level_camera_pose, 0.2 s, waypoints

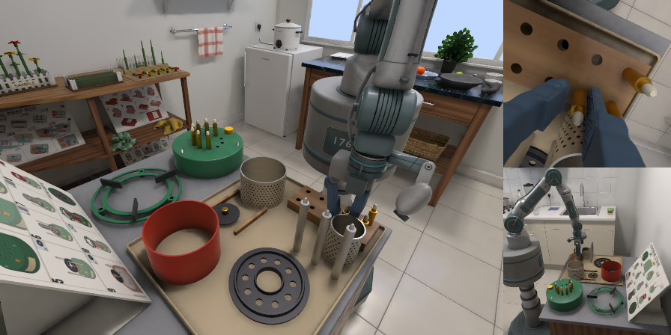R 219 400 395, 0 100 0, 80 0 -60, 22. Base. Camera 454, 1 56 83, 100 -2 0
R555600349500600500580500440022 B500500500

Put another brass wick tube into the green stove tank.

R555600349500600500579500439008
